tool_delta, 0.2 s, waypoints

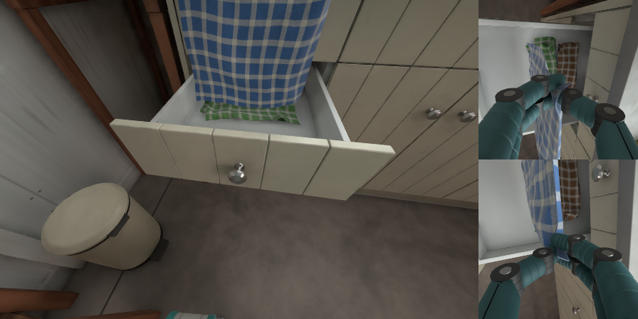R 137 -46 354, -11 93 34, 19 -31 93, 0, tips 0 -2 144, 12 0 145, -12 5 148. L -90 -47 388, 4 95 32, 15 -33 93, 0, tips 0 0 143, 12 -1 147, -12 -6 147. Base. Head 7 49. Camera 892, 0 75 66, 100 0 0

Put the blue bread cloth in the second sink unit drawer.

R495494524497501500501t500529479i500477486m500472482 L500495525497499501500t500472479i500526484m500527484 B500500500
